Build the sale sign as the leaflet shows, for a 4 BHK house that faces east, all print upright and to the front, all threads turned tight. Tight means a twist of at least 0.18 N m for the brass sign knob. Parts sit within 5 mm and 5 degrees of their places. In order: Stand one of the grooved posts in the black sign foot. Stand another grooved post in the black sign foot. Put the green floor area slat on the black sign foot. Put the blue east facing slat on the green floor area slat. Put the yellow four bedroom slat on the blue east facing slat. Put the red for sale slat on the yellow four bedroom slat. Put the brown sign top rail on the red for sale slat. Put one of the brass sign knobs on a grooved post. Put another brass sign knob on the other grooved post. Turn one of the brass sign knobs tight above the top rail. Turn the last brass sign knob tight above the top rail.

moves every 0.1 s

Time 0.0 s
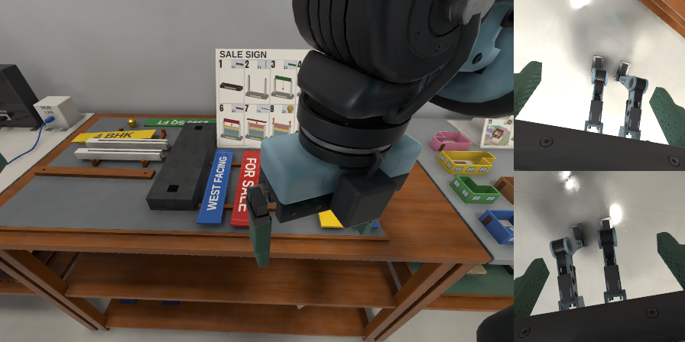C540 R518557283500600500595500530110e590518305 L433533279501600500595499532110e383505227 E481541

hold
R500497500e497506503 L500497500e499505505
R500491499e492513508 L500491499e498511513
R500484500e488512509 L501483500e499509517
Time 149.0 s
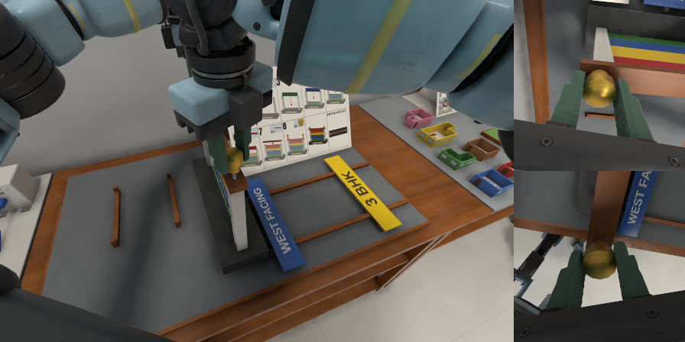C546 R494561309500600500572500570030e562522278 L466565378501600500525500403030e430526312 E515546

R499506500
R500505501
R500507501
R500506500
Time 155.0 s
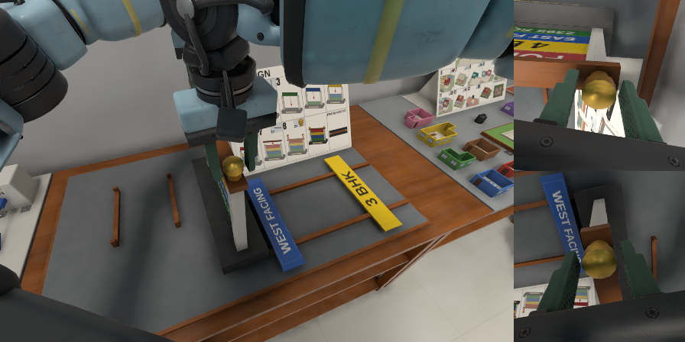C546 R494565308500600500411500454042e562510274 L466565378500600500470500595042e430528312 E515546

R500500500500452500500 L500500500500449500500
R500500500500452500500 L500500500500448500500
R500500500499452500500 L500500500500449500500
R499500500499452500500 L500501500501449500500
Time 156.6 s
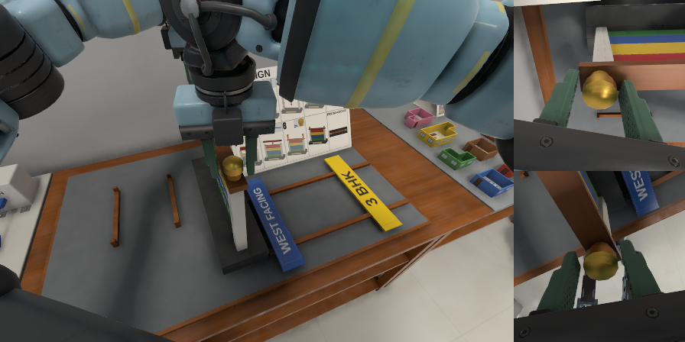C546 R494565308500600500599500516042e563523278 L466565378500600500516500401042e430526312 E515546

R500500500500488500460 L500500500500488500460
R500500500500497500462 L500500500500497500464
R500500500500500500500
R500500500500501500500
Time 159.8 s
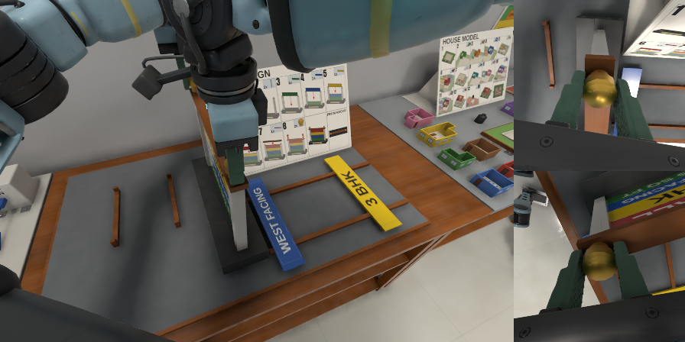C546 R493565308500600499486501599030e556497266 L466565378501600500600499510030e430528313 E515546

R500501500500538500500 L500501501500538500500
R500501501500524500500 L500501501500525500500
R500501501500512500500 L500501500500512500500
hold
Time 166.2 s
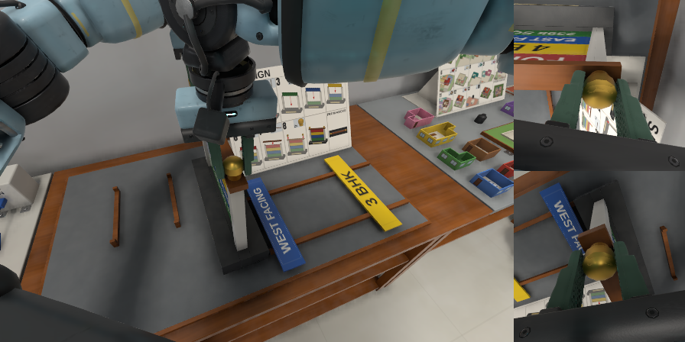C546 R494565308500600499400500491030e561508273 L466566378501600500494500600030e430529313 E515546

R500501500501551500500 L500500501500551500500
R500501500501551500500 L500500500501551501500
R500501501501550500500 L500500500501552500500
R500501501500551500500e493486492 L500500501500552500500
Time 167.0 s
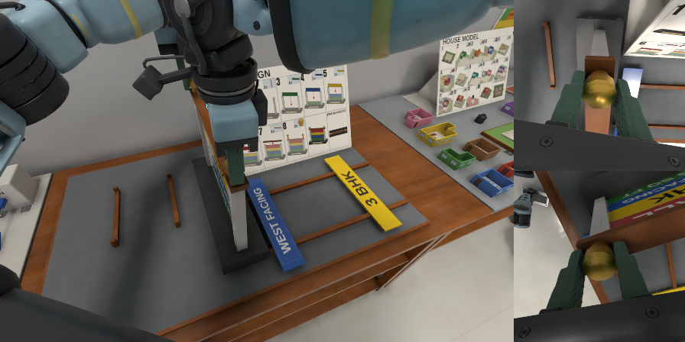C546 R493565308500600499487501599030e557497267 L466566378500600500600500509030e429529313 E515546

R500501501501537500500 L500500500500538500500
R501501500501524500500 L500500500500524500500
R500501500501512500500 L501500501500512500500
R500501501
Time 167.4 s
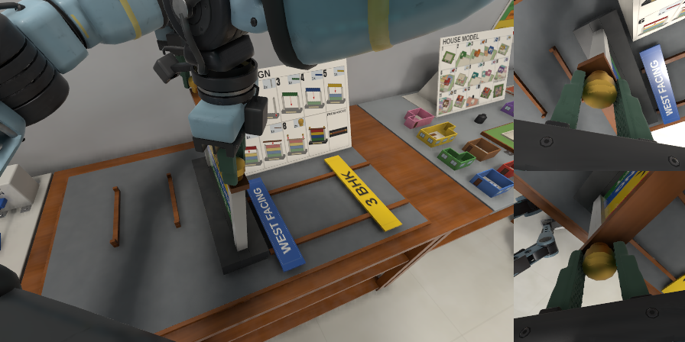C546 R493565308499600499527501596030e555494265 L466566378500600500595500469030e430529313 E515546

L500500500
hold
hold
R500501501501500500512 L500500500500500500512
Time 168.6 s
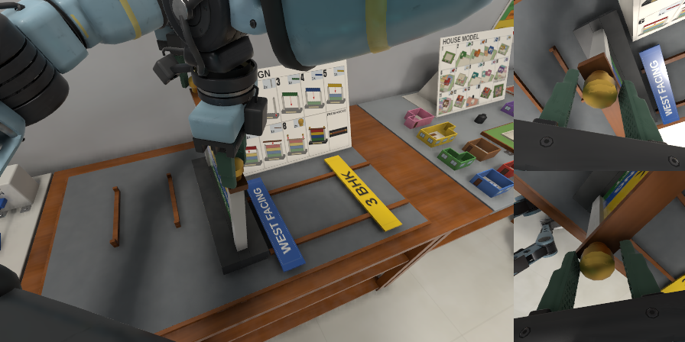C546 R493565308500600499523501597042e555495265 L466566378501600500596500474042e429529313 E515546

R500500500500468500500 L501500500500468500500
R500500500500455500500 L500500500500455500500
R500500500500450500500 L500500500500450500500
R500500500500450500500 L500500500500449500500
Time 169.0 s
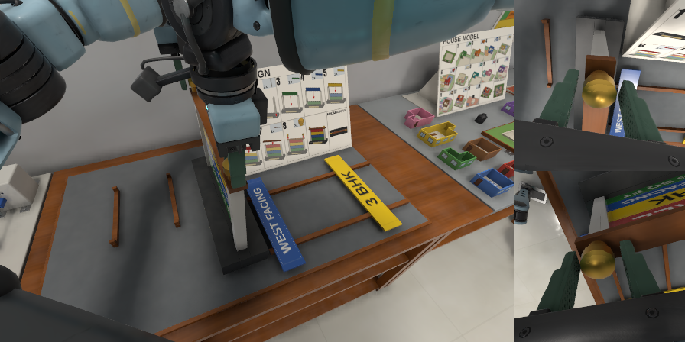C546 R493565308500600499464500593042e558499268 L466565378500600501595500532042e429528312 E515546

R499500500500449500500 L500500500500449500500
R500500500500449500500e504509506 L500500500500449500500
R500500500500449500500 L500500500500448500500
R500500500500449500500 L500501500500448500500
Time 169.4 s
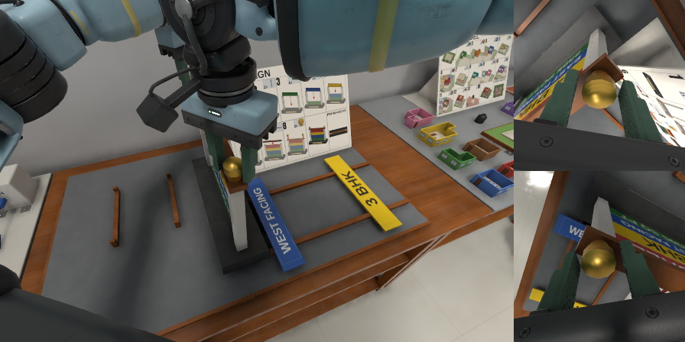C546 R494565308500600500409500542042e560504271 L466566378500600500545500589042e430528312 E515546

R500501500500449500500 L500501500500449500500
R500500500500450500500 L500500500500449500500
R499500500500450500500 L500499500501449500500
R499500500500449500500 L500500500501449500500
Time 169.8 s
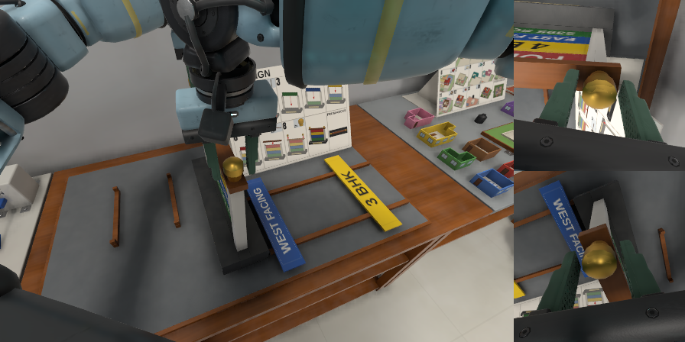C546 R493565308500600500405500469042e562510273 L466566378500600500471500596042e430528312 E515546

R500500500500449500500 L500500500500448499500
R500500500500449500500 L500500500500448499500
R500500500500449500500 L500500500500449500500
R500500500500449500500e501507503 L500500500500449500500
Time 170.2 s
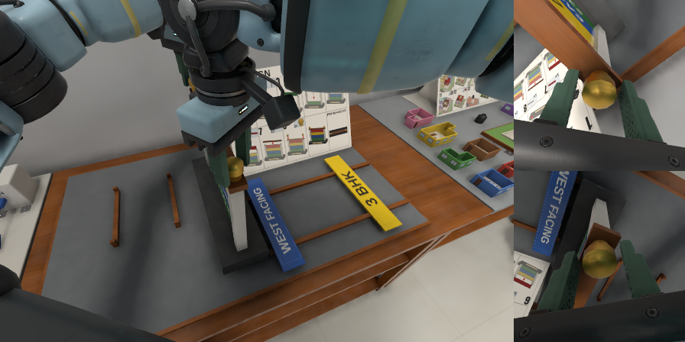C546 R494565308500600500453500411042e563515275 L466566378500600500412500548042e430528312 E515546

R500500500500449500500 L500500500500448500500
R500501500500449500500 L500500500500448500500
R500501499500449500500 L500501500500449500500
R499500500500449500500 L500500500500449500500
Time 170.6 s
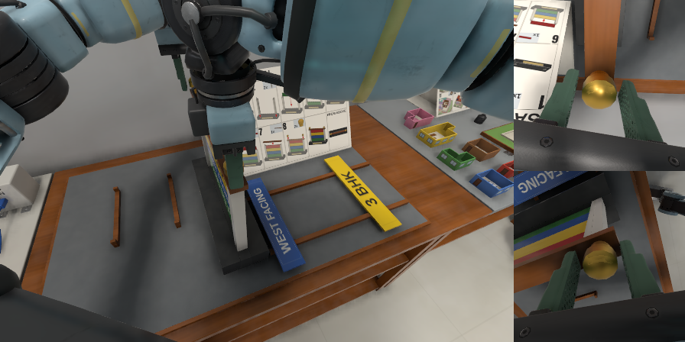C546 R494566309499600500528500404042e564518277 L466566378500600500404500473042e430528313 E515546

R499500500500449500500 L500500500500449500500
R500500500500449500500 L500500500500448500500
R500500500500449500500 L500500500500448500500e499497499
R500500500500450499500e499505501 L500500500500449500500
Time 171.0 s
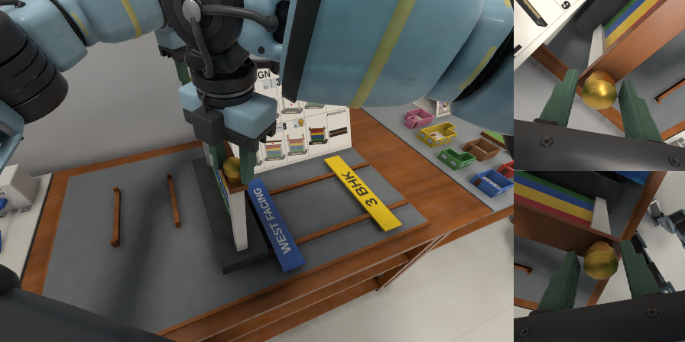C546 R494565309499600500587501450042e564522278 L466566378500600500450500414042e430528312 E515546

R500500499500450499500 L500500500500449500500
R500499500500451500500 L500499500500451500500
R500501500500462500500 L500500500500462500500
R499500500500476500460 L500500500500476500460
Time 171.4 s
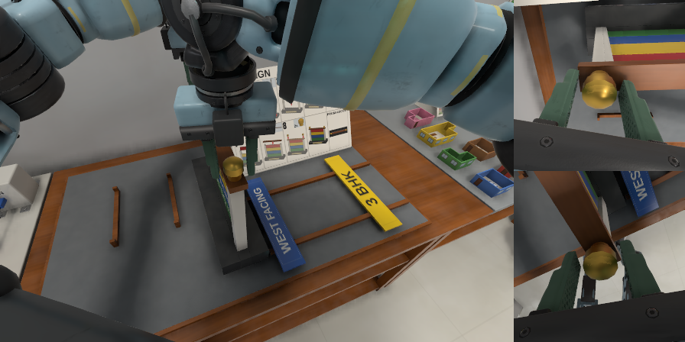C546 R494565308500600500599501515042e563524278 L466566378500600500516500401042e430527312 E515546

R499500500500488500460 L500500500500488500460
R500500500500496500462 L500500500500496500460
hold
R500500500500502500500 L500500500500502500500
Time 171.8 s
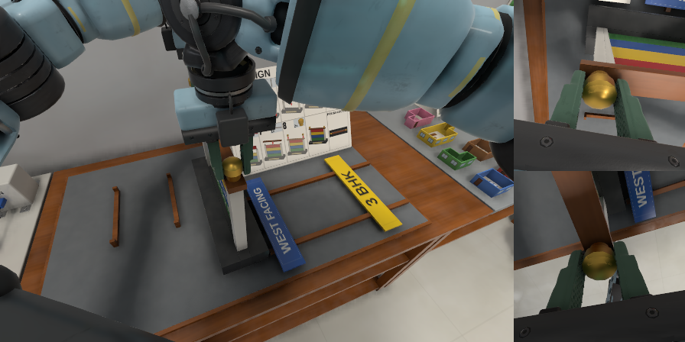C546 R493565308499600500597501526030e563524278 L466566378500600500526500404030e430527312 E515546

R500501500500508500500 L500500500500508500500
R500501500500517500500 L500501500500517500500
R500501500500532500500 L500501500500532500500
R500501500500544500500 L500501500500545500500
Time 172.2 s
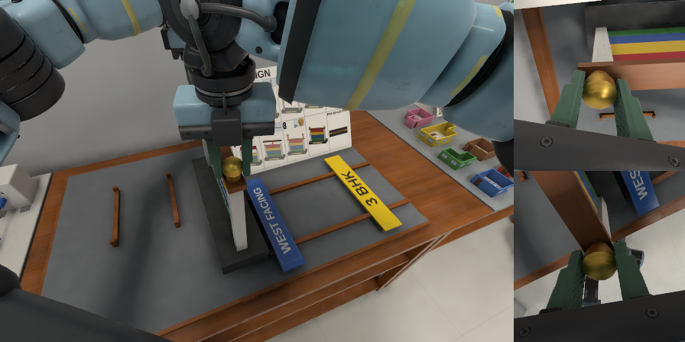C546 R493565308499600500600501499030e563524278 L466566378500600500500500400030e430527312 E515546

R500501500500550500500e500492498 L500501500500550500500
R500501500500551500500 L500501500500551500500
R500501500500551500500 L500501500500551500500
R500501500500551500500 L500501500499551500500
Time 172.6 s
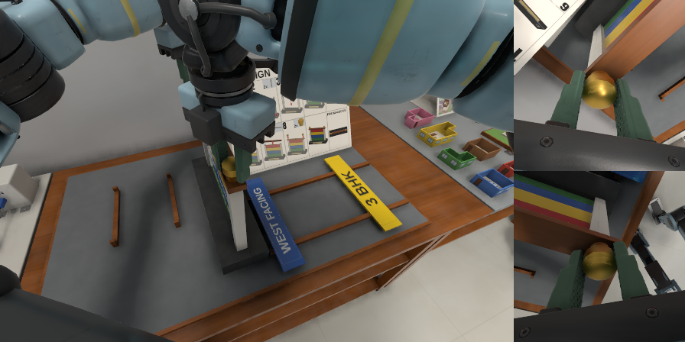C546 R493565308500600500572500431030e563520277 L466566378500600501431501428030e429527312 E515546

R500501500500551500500e500491497 L500501500499552500500
R500501500500550501500 L500501500500552500500
R500501500500550501500 L499501500500551500500
R500501501500551500500 L499501500500551500500
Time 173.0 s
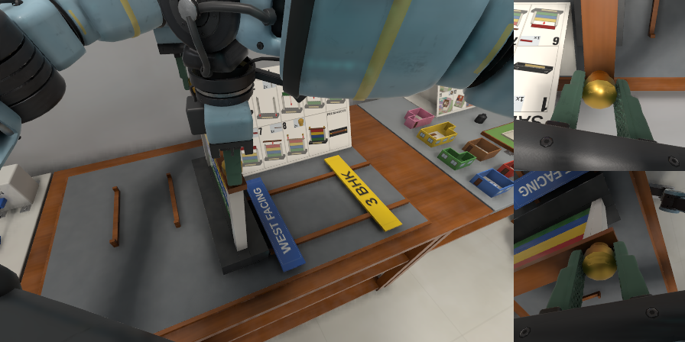C546 R494565308500600500505500400030e563517276 L466566378501600500400501496030e429528312 E515546

R500501501500551500500 L500500500500552501500
R500501500500551500500e499489496 L500500500500552501500
R500501500500551500500 L499500501500551501500
R500501500500551500500 L499500501500551500500
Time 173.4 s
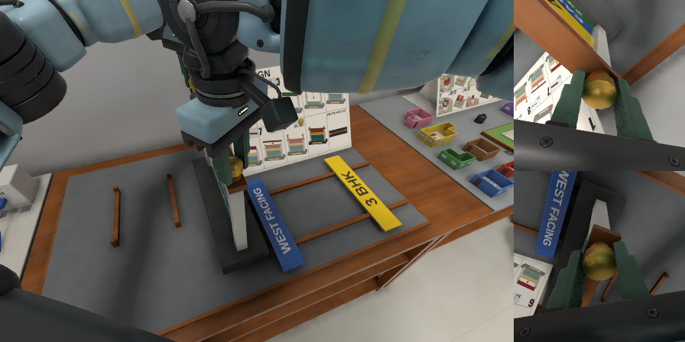C546 R494565308500600500435500424030e563513275 L466566378501600500426500567030e429528313 E515546

R500501500500551500500 L500500500500551501500
R500501501500551500500 L500500500500552501500
R500501501500551500500e496487494 L500500500500552501500
R500501500501551500500 L500500501500552500500
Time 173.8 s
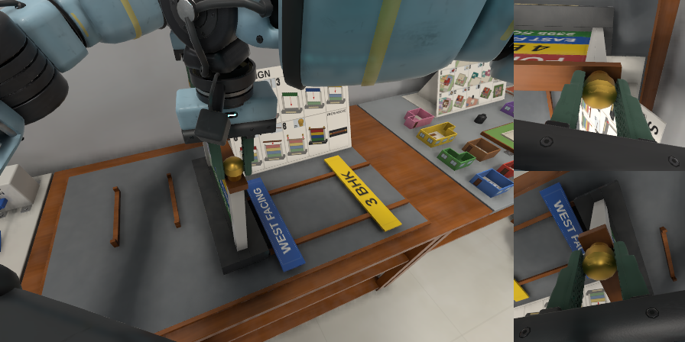C546 R494565308500600499400500490030e561508273 L466566378500600500493500600030e430528313 E515546

R500501500501551500500 L499500500500552500500
R500501501501551500500 L500500500500551500500
R500501501500551500500 L500500500500551500500
R500501501500551500500 L500500501500552500500
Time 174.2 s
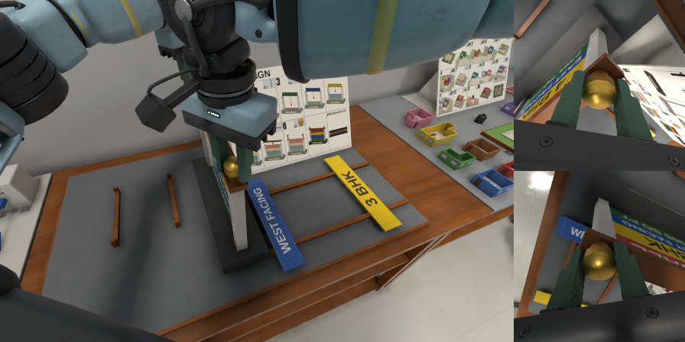C546 R494565308500600499421500562030e560503271 L466566378501600500565499576030e429529313 E515546

R500501501501551500500 L500500501500552500500
R501501501501551500500 L500500500500551500500
R501501501501551500500 L500500500501551500500
R500501501501549500500e491486490 L500500500500549500500
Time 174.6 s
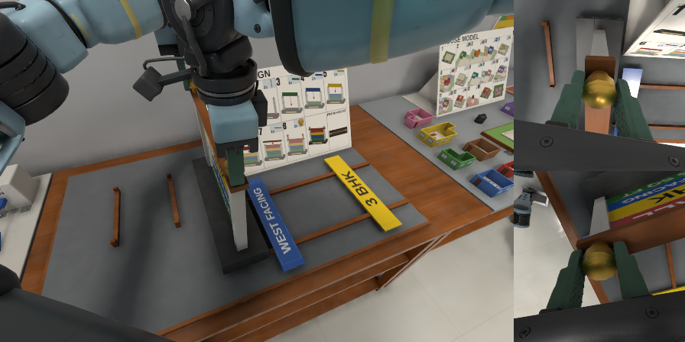C546 R494565308500600499486501599030e557499268 L466566378501600500600499509030e429529313 E515546

R500501501501537500500 L500500501500538500500
R500501501501524500500 L500500500500525500500
R500501501501512500500 L500500500500512500500
hold
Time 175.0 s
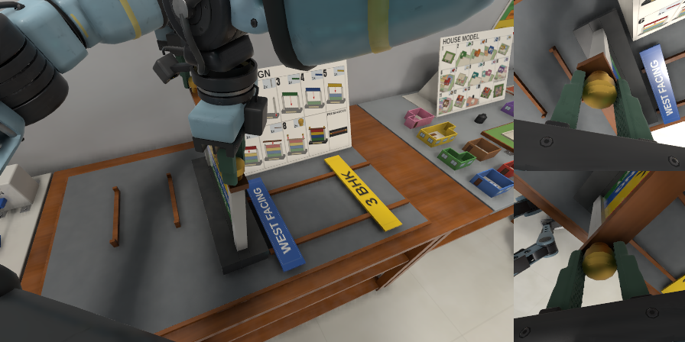C546 R493565308499600499526501596030e555495265 L466566378501600500595500469030e429529313 E515546

hold
R500501500501500500512 L500500500500500500512
hold
hold
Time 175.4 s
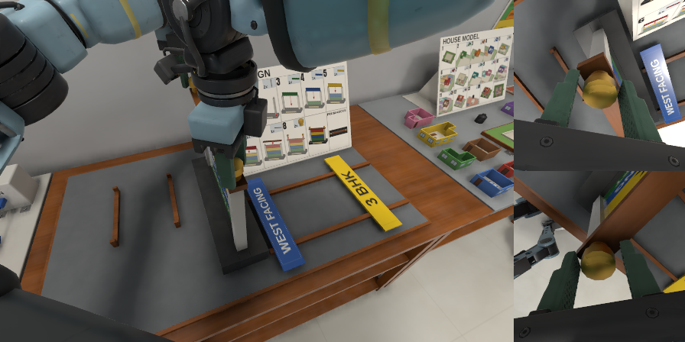C546 R493565308499600499527501596042e555495265 L466566378501600500595500469042e429529313 E515546

R500499500500499500500
R500499500500498500500 L500500500500499500500
R500500500500492500500 L500500501500492500500
R500500500500483500500 L500500501500483500500
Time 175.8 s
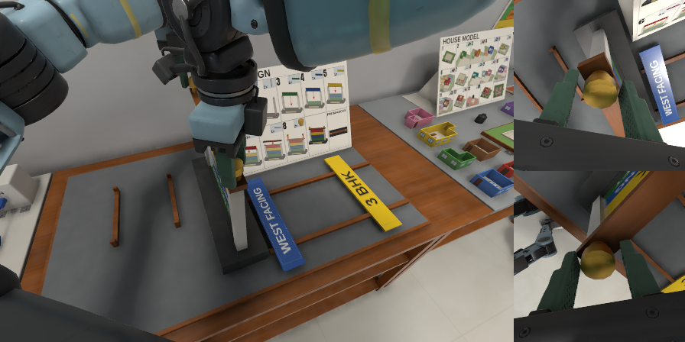C546 R493565308499600500522501598042e555495265 L466566378501600500596499474042e429529313 E515546

R500500500500468500500 L501500500500469500500
R500500500500456500500 L501500500500456500500
R500500500500450500500 L500500500500450500500e499497499
R500501500500449500500 L500501500500448500500
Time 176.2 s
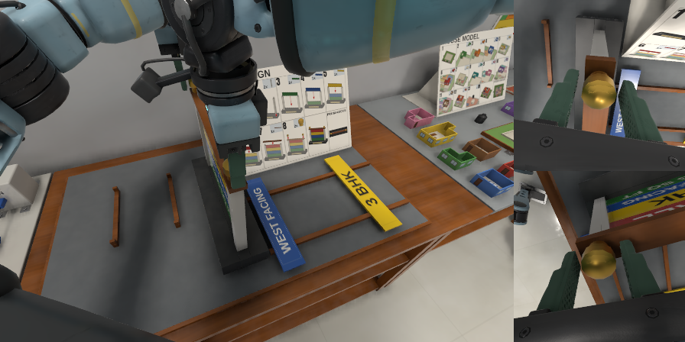C546 R494565308500600500463500593042e558500268 L466566378500600500595499532042e430528312 E515546

R499500500500449500500 L499500500500448500500
R499500500500449499500 L500500500500449500500
R500500500500449500500 L500500500500449500500
R500500500500449500500e504509505 L500500499500448500500
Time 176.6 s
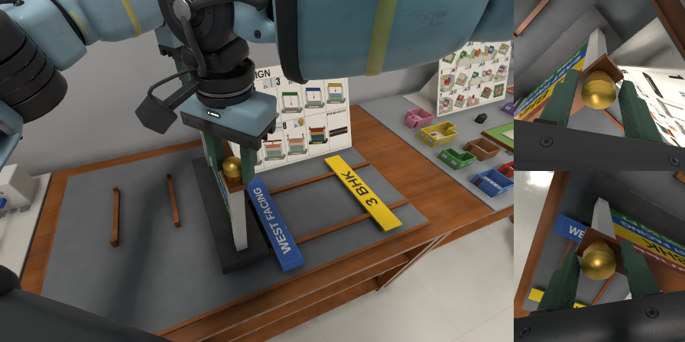C546 R493565308500600500409500542042e561505271 L466566378500600500546500589042e430528312 E515546

R500500500500450500500 L500500499500448500500
R499500500500449500500 L500501500500449500500
R500501500500449500500 L500501500500449500500
R500500500500449500500 L500500500500449500500
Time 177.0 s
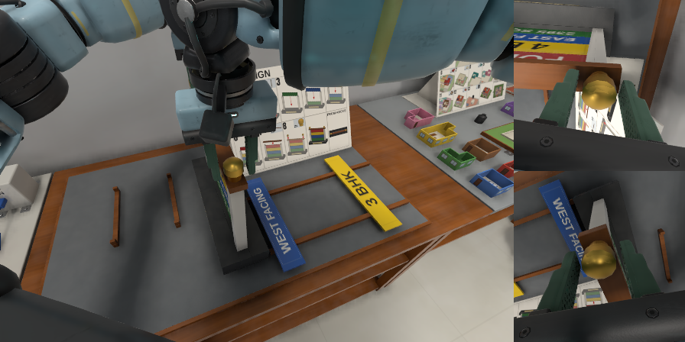C546 R494565308500600500405500467042e562510274 L466566378500600500471500596042e430528312 E515546

R500500500500449500500 L500500500501449500500
R500500500500449500500 L500500500501448500500
R500500500500449500500 L500500500500448500500
R500500500500449500500e500507503 L500500500500449500500
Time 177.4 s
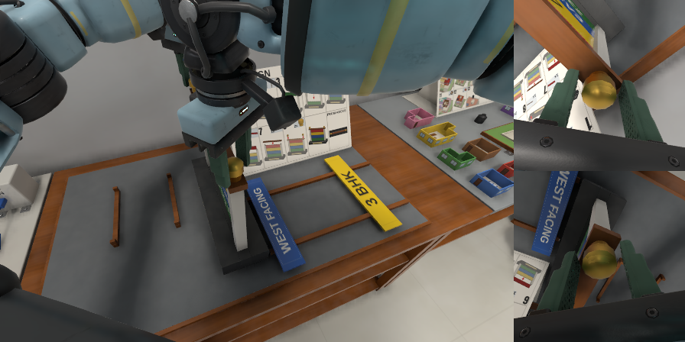C546 R494565308500600500454500411042e563515276 L466566378500600500412500548042e430528312 E515546

R499500500500450500500 L500500500500449500500
R500501500500450500500 L500500500500449500500
R500500500500449500500 L500500500500449500500
R500500500500449500500 L500500500500448500500
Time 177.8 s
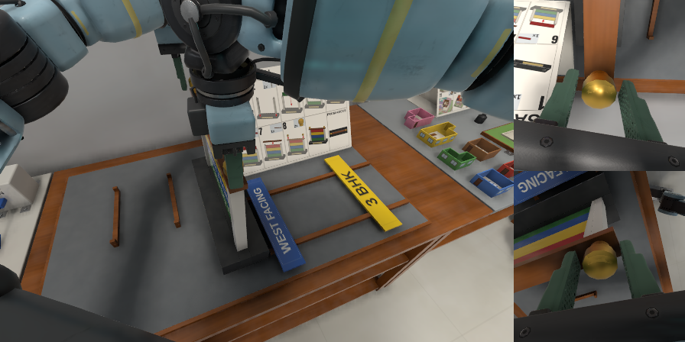C546 R494565308499600500528500404042e564519277 L466566378500600500404500474042e430528312 E515546

R500500500500449500500 L500500500500448500500
R499501500500449500500 L500500500500449500500e500495499
R499500500500449499500 L500500500500449500500
R500500500500449499500 L500499500501449500500
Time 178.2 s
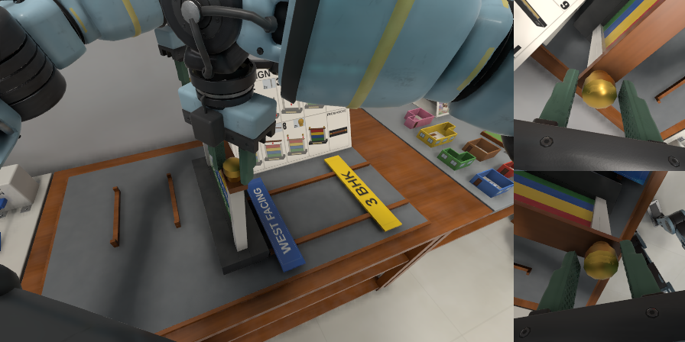C546 R493565309500600500587500450042e563522278 L466566378500600500449500414042e430527312 E515546

R500500500500449500500 L500501500500449500500
R500500500500452500500 L500500500500451499500
R500500500500463500500 L500500500500462500500
R500500500500476500460 L500500500500476500460
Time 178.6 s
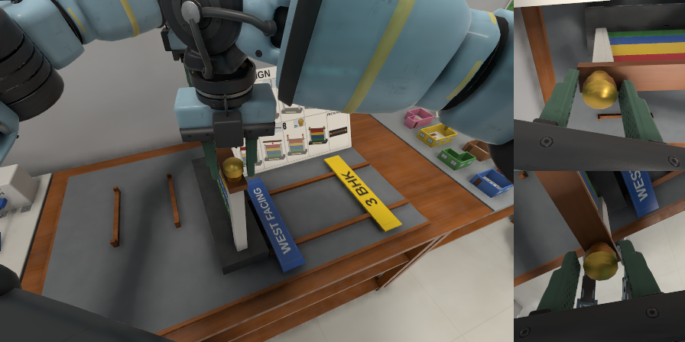C546 R493565309499600500599501516042e563525279 L466566378500600500515500401042e429527312 E515546

R500500500500488500460 L500500500500488500460
R500500499500496500460 L500500500500496500460
hold
R500500500500502500500 L500500500500502500500
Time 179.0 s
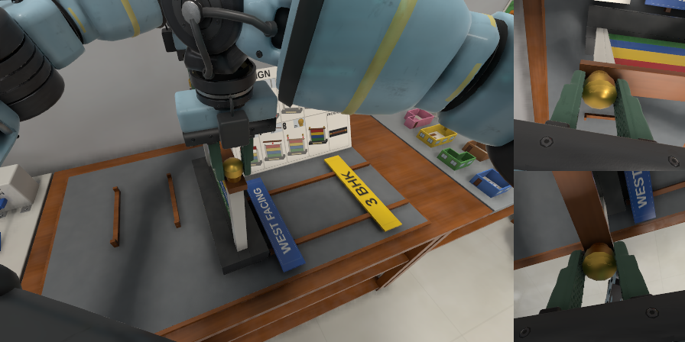C546 R494565308499600500596501527030e563525279 L466566378500600500526500403030e429527312 E515546

R500500500500508500500 L500500500500508500500
R500501500500517500500 L500501500500517500500
R500501500500532500500e501494498 L500501500500532500500
R500501500500544500500 L500501500500545500500
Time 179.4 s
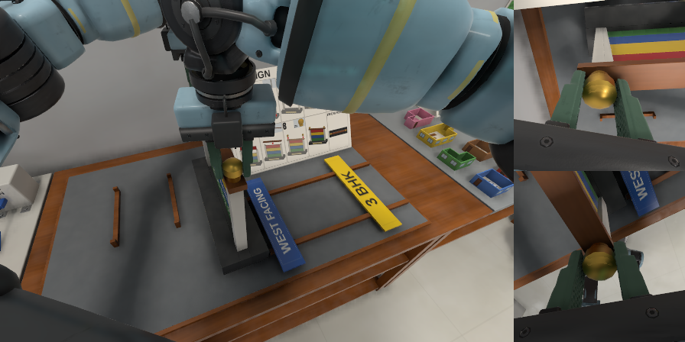C546 R493565308500600500600500500030e563524278 L466566378501600500499500400030e429527312 E515546

R500501500500549500500 L500501500500550500500
R500501500500551500500 L500501500500551500500
R500501500500551501500 L500501500500551500500
R500501500500551501500 L500501500500552500500
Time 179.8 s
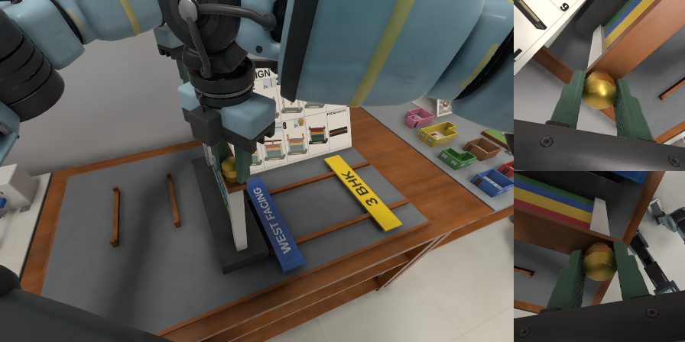C546 R494565308500600500573500432030e563521278 L466566378501600500431501428030e429527312 E515546

R500501501500551501500e500489497 L500501500500552500500
R500501501500551501500 L500500500500552500500
R500501501500551501500 L500500500500551500500
R499501500500551500500 L500500500500551501500
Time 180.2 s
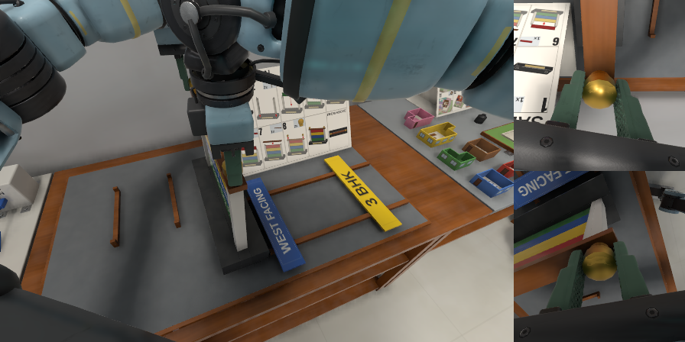C546 R494565308500600500506500400030e563517277 L466566378501600500400501497030e429528312 E515546

R499501500500551500500 L500500500500552501500
R500501500500551500500 L499500501500552500500
R500501500500551500500 L499500501500551500500
R500501501500551500500 L500500500500551501500
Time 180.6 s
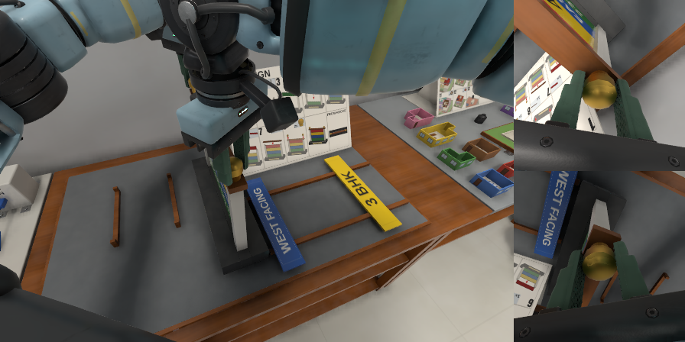C546 R494565308500600500435500424030e563514275 L466566378501600500426501567030e430528313 E515546

R500501500500551500500e498488495 L500500500500552501500
R500501500501551500500 L499500500500552500500
R500501500501551500500 L499500500500551500500
R500501501500551500500 L500500500500551500500
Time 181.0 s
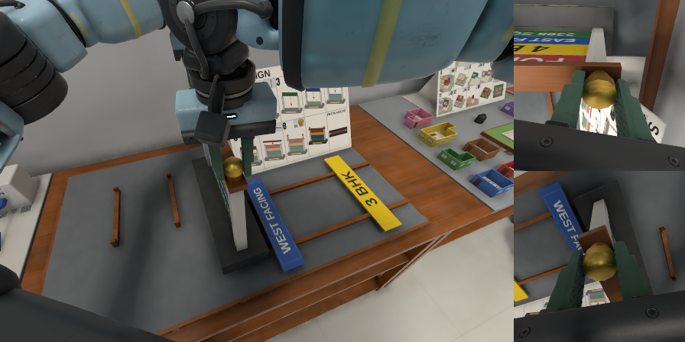C546 R494565308500600500400500490030e562509273 L466566378501600500494500600030e429529313 E515546

R500501501500550500500 L500500501500551500500
R500501501500550500500 L500500500500552500500
R500501501501551500500 L500500500500552500500
R501501501501552500500e494485492 L500500501500552500500
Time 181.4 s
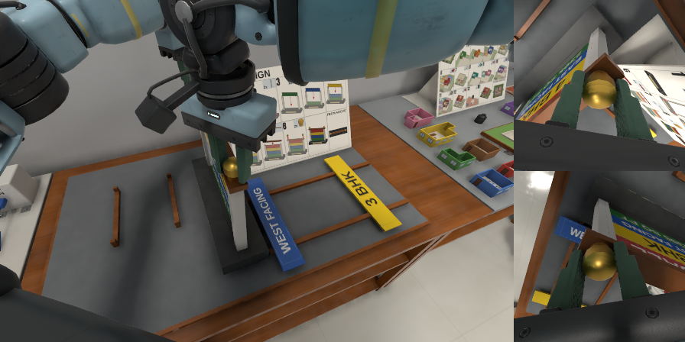C546 R493565308500600500421500561030e560505271 L466566378500600500565500576030e430529313 E515546

R501501501500552500500 L499500501500551500500
R501501501500552500500 L499500501500552500500
R501501501500552500500 L500500500500553500500
R501500501500550500500 L500500499500551500500
